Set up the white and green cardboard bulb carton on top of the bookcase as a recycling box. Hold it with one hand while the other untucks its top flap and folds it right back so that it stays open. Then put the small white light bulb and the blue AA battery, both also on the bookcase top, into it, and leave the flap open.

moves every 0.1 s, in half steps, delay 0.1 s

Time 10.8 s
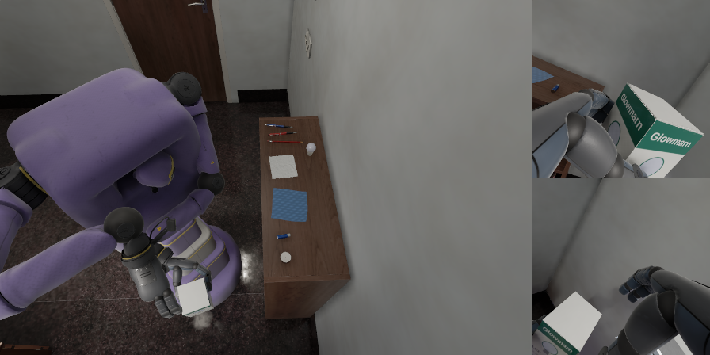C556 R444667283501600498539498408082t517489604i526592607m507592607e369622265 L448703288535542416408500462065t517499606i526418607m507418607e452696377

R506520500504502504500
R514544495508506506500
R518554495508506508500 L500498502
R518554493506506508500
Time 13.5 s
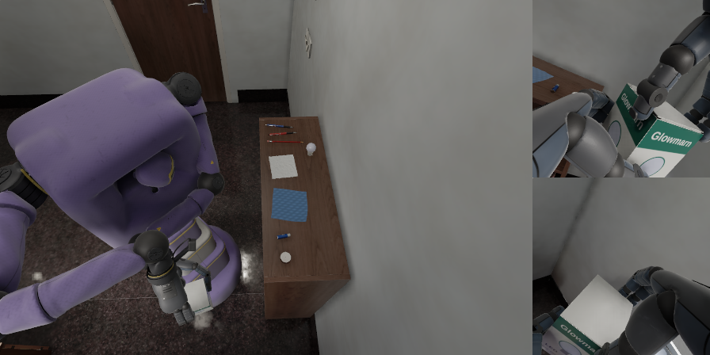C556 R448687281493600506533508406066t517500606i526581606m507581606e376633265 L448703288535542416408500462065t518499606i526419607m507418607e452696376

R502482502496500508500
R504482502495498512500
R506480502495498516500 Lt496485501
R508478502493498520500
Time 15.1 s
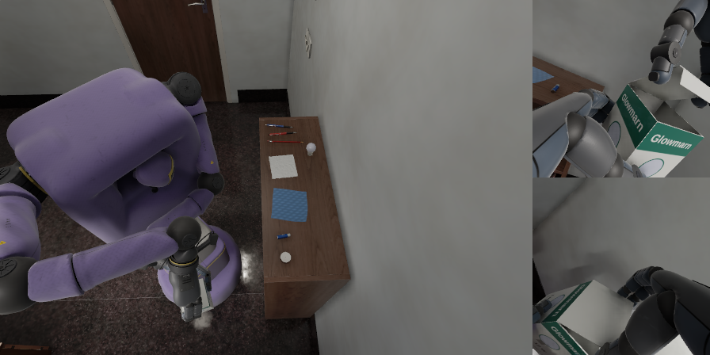C556 R451679281458591493534508406065t517500606i526580607m507580607e391621277 L448703288535542416408500462065t516499606i526419607m507419607e452696376

R529476511495498514500t500507501i500496500
R531480513493498514500t500507501m500499500e544494546
R533484515493498516500t500506500i500496500m500498500e546498552
R535488514493498516500
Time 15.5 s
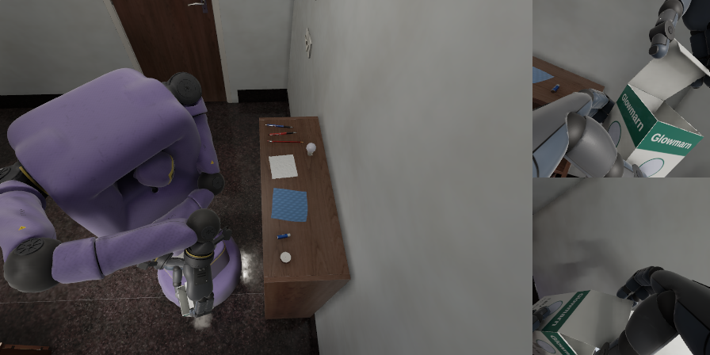C556 R457675283448585488534508406065t517500606i526581607m507581607e399620285 L448704288535542416408500462065t516499606i526419607m507419607e452696376

R535494514493498516500t500505500
R535500516495498516500e546538550
R535506516495498516500t501504501i500497500m500499500e546552552
R533512515493498516500t501505500i500496500m500497500e545554560
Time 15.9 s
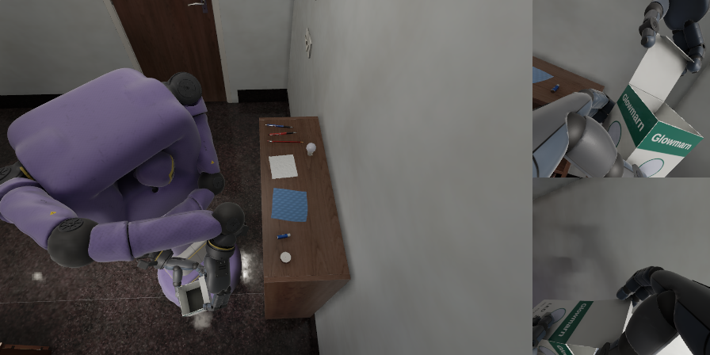C556 R465674286438577485534509406063t516501606i526580606m507580606e410624297 L448703289535542416408500462065t516499606i526419607m507419607e452696376

R529516515493498514500i500496500e541552564
R521514513495498512500e533546559
R514512509496498508500
R504506506496500504500t501505501m500499500
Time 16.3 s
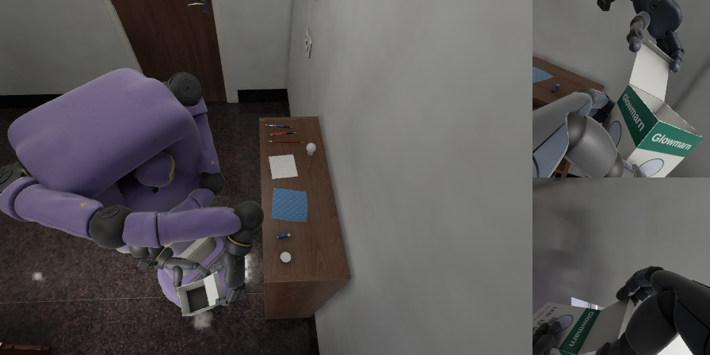C556 R471678288429568481534509406060t517502605i526578606m507578606e419636312 L448704289534542416407500462065t516499606i526419607m507419607e452696377

R498500502
Lt502485500
hold
R496498502500500500500t501504500i500498500
Rt500501500i500499500
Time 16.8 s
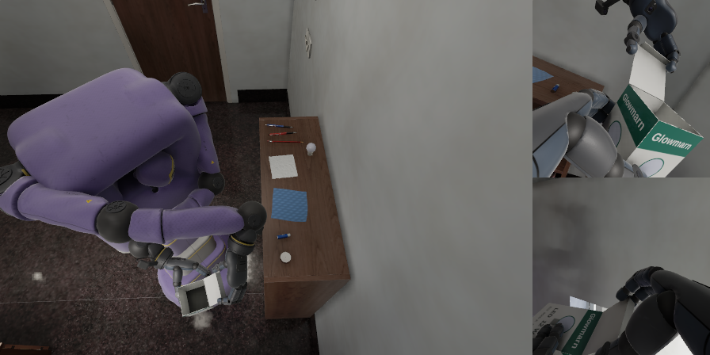C556 R471679289429567480534508406060t517502606i526578606m507578606e419637313 L448704288534542416407500462065t517499606i526419607m507419607e452696377

Rt500499500i500501500m500501500
Rt500497500i500504500m500504500
Rt500495500i500506500m500506500
Rt501489498i500513500m500513500
hold
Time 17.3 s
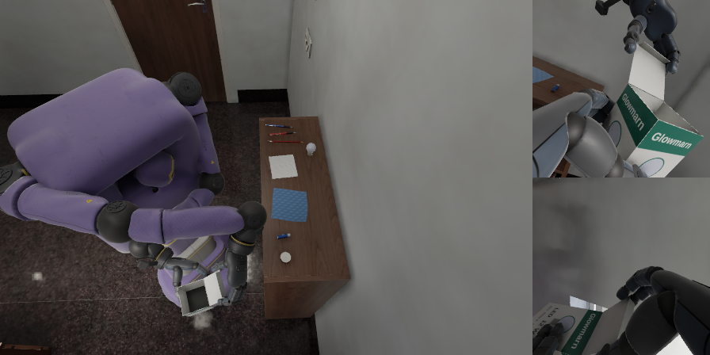C556 R471679289429567480534508406070t516496606i526583607m507583607e419637313 L448704289534542416408500462065t517499606i526419607m507419607e452696377

hold
Rt500498500
hold
hold
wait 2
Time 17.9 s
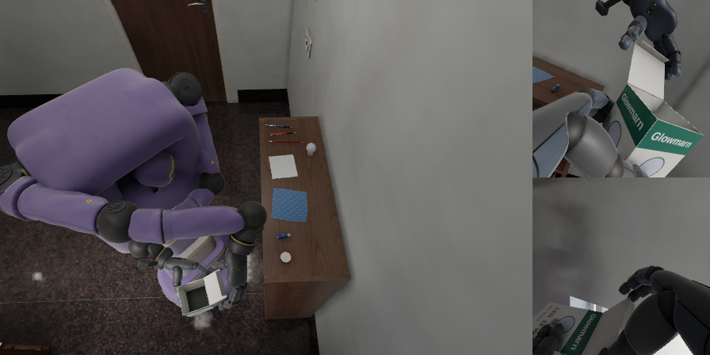C556 R471679289429567480534508406082t517489604i526592607m507592607e419637313 L448704289535542416408500462065t517499606i526419607m507419607e452696377

hold
R498492500502500498500
R498468500504500490500
R496442496505502482500
R481432489509502476500
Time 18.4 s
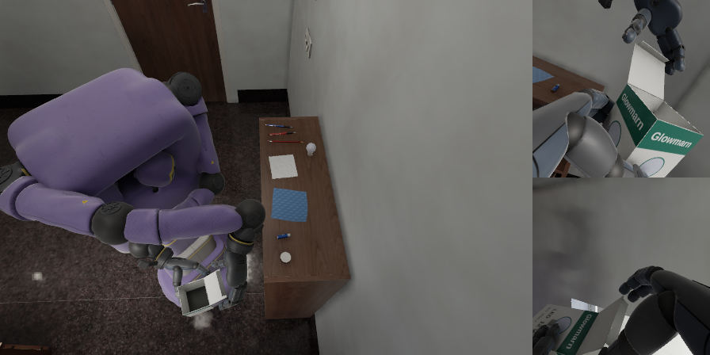C556 R472674288432571481534508406082t517489604i526592607m507592607e418635311 L448704289535542416408500462065t517499606i526419607m507419607e452696376

R465436486511502473500 L500498502
R449450480511504473500 L515496511
R437468479509504476500e424458413 L531494523
R435478479509502478500e423452427 L548492532498502498500
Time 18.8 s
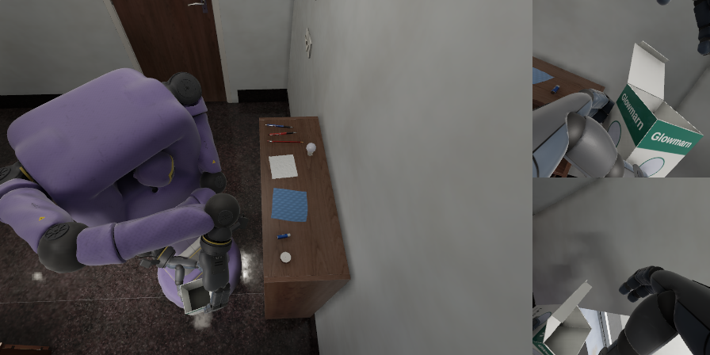C556 R464663284448585488534508406082t517489604i526592607m507592607e408623294 L451703290535542416408500462065t517499606i526419607m507419607e453697377

R443484485507502482500e432456449 L566490543496504498500
R460488492505502488500e450468468 L582490552496504498500e563520569
R480494499 L591490558496504498500e546532584
L591490560496504498500t500485501e544524586
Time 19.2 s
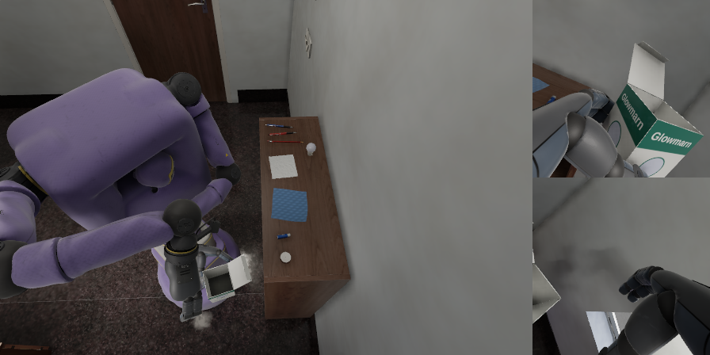C556 R454660281459591493534508406082t517489604i526592607m507592607e392613281 L466702299533540415407500464065t517499606i526419607m507419607e466700388

L591490560496504496500e548512584
R500498502500500500500 L591490556496504496500e542508584
L589496556496504498500e542500584
L587502556494504498500e546488584
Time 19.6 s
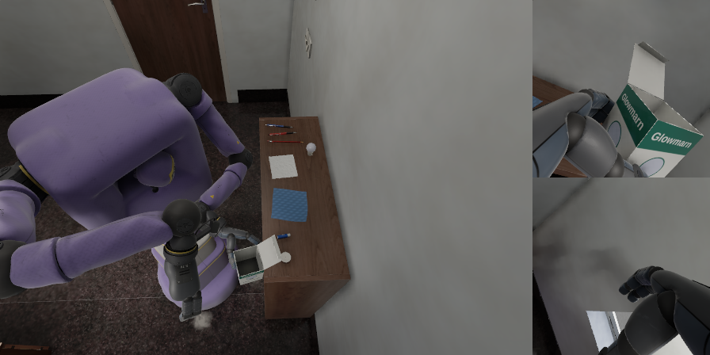C556 R454660281459591493534508406082t517489604i526592607m507592607e392613281 L487701312530537412405501468065t517499606i526419607m507419607e475704407

L587510556494504496500e544480582
L587518556e538478580
L587524556496502498500e526482579
L585528554496504498500e502496576
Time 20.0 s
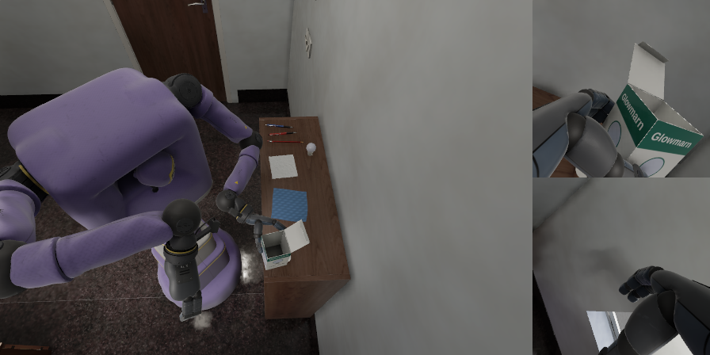C556 R454660281459591493534508406082t517489604i526592607m507592607e392613281 L509705325528534410404501470065t517499606i526419607m507419607e486699431

L583530554496504498500e483510567
L583530554496504498500e475514557
L583532554496504496500e472516547
L578530550496504496500e474514533
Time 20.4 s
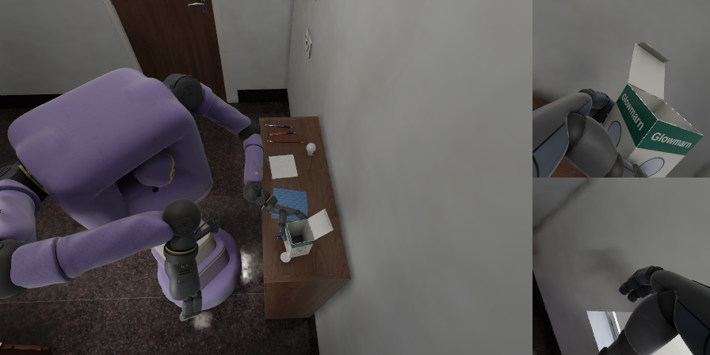C556 R454660281459591493534508406082t517489604i526592607m507592607e392613281 L526712336526531409404502474065t517499606i526419607m507419607e482701442

L570528545496502498500e477514519
L556526535496502498500e476516505
L535528522e474520493
L519530511e473524483
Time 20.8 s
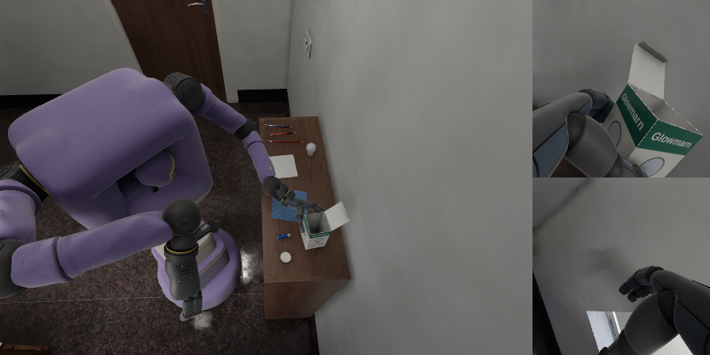C556 R454660281459591493534508406082t517489604i526592607m507592607e392613281 L541720345524529407403502476065t517499606i526419607m507419607e476705447

L510532506e473524477
L504526502
L500512500
hold
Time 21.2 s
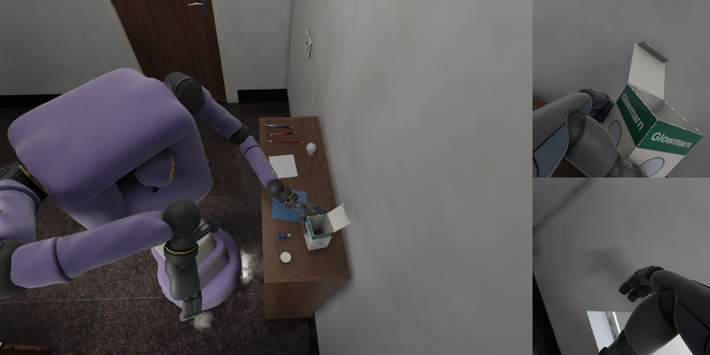C556 R454660281459591493534508406082t517489604i526592607m507592607e392613281 L543726345524529407403502476065t517499606i526419607m507419607e471708444

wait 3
R496498498 L496496498t499485500
R494498496 L494496496
hold
L496496500
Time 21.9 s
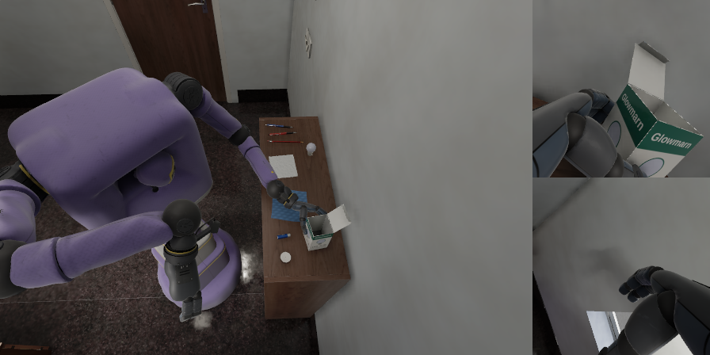C556 R454660280458591493534508406082t517489604i526592607m507592607e391613281 L543726345524529407403502476065t516499606i526419607m507419607e471709443

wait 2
Lt500490501i500508500m500504500
Lt500497500i500502500m500501500
Lt500501500i500499500m500499500
Lt500503500i500497500m500497500
Lt500505500i500495500m500495500
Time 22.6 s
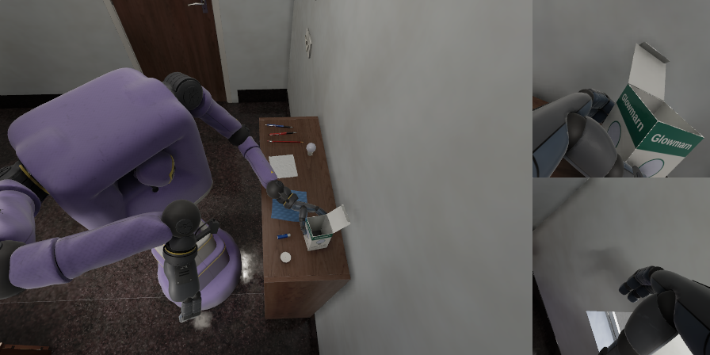C556 R454660280459591493534508406082t517489604i526592607m507592607e391613281 L543725345524529407403502476068t516501606i526417607m507417607e471709443

Lt501510498i500490500m500490500
Li500492500m500492500
Lt500505499i500496500m500496500
hold
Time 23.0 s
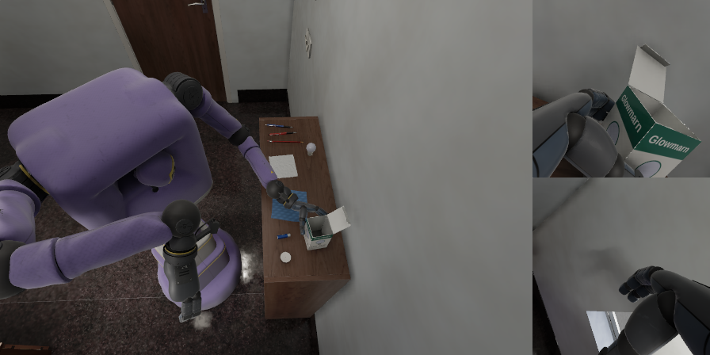C556 R454660280459591493534508406082t517489604i526592607m507592607e391613281 L543725345524529407403502476082t517510604i526408607m507408607e471709443

hold
hold
hold
L496492506
L489478527
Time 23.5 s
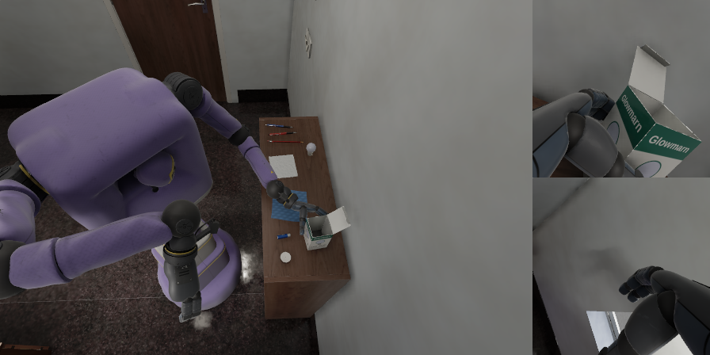C556 R454660280459591493534508406082t517489604i526592607m507592607e391613281 L543725345524529407403502476082t516511604i526408607m507408607e471708444

L484464547t500494502i500507500m500507500
L485454555t500488502i500512500m500512500
L487444557502500500500t500489501i500511500m500511500
L490428552510500502500t500496501i500502500m500501500e543434572
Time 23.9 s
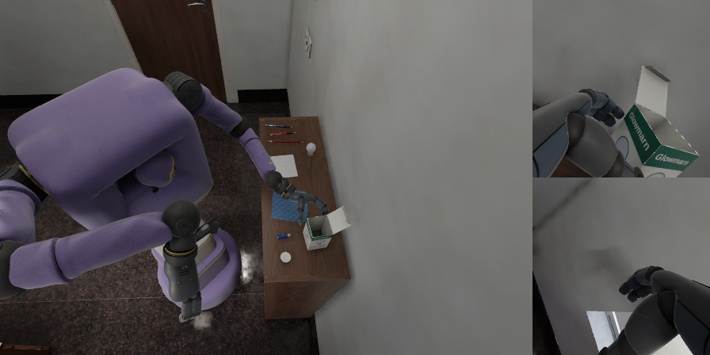C556 R454660281459591493534508406082t517489604i526592607m507592607e391613281 L541719354524529407403502475076t516506606i526414607m507414607e472705454

L492412548518500505500t501486501i500509500m500504500
L496406548522500507500t500499500i500502500m500501500
L498406552522500507500t501487500i500511499m500506500
L499416566522500507500t500504499i500501500m500501500e541366560
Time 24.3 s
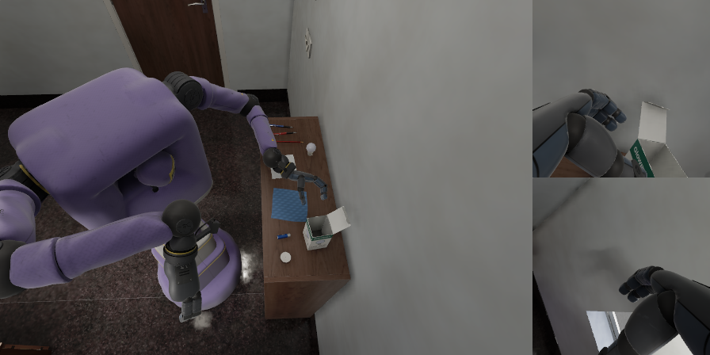C556 R454660281458591493534508406082t517489604i526592607m507592607e391613281 L540702366524540412403502475057t517494607i526421607m507421607e483687469

L499434574522500507500t500497500i500507500m500503500e525360561
L499460558518500505500t500506499i500498500m500498500e508400542
L498482536510500504500t500504499e499442522
L499492526506500502500e499454514
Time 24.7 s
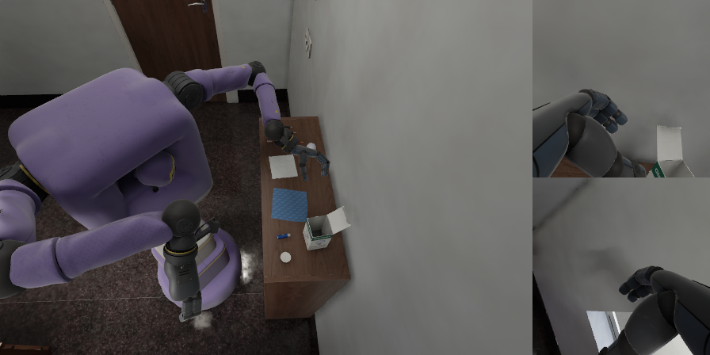C556 R454660281458591493534508406082t517489604i526592607m507592607e391613281 L541689381522555420403501475055t517495606i526424607m507424607e488658482

L499494522506500500500e497464514
L497494524506500500500e491484512
L497492528504500502500e483504515
L497492530506500502500
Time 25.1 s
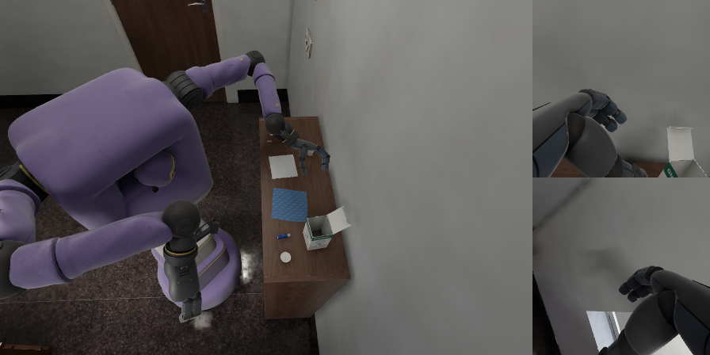C556 R454660280458591493534508406082t517489604i526592607m507592607e391613281 L542688385521559422403501475059t517497606i526423607m507423607e487653484

L500492546510500502500
L503492574514500503500
L504494596518500505500
L505494604522500507500
